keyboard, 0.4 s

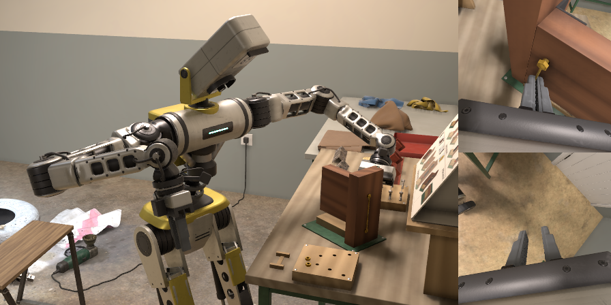R -107 614 1123, 21 95 -22, 47 -30 -83, 24. L 437 739 1638, -38 65 -66, -87 -1 50, 2. Base. Camera 1667, 0 33 94, 100 0 0

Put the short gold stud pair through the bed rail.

L> z10
